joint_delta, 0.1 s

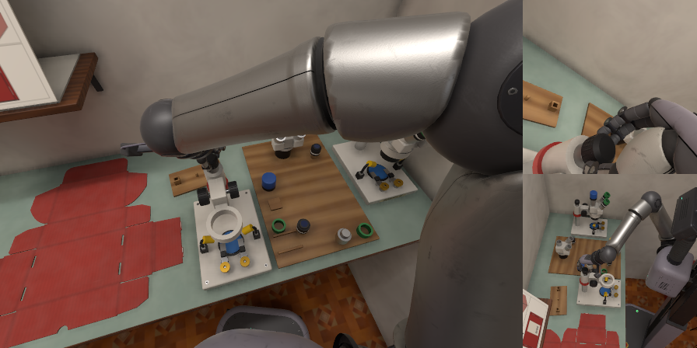R joints 146 -2 62 104 -75 -61 100, 415 139 225, 0 0 -100, 100 -7 0, 25, tips 12 20 104, 20 58 105, 5 57 105, -9 36 47. Torso joints 725. Base. Camera 123 5 589, 59 5 -81, 8 -100 0

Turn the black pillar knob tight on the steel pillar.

R434633520565425654184505t499497500i500503500m500504500r500500500 B500500500
